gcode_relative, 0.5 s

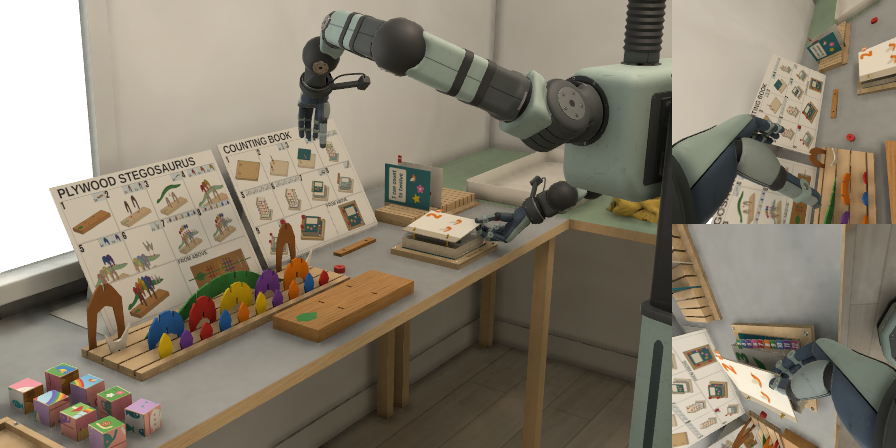R 499 -72 72, 69 71 9, 15 -2 -99, 0, tips 12 35 104, 19 45 105, 5 45 104, -8 36 46. L 530 372 325, 0 0 -100, -91 41 1, 81, tips 13 10 103, 18 -89 104, 3 -89 105, -11 -90 102. Base. Camera -914 1408 694, 76 -57 -30, -60 -80 0

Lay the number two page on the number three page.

T1 G91 G1 X0.2 Y-0.3 Z-3.8 A-0.4 B0.0 C0.0 S0.0
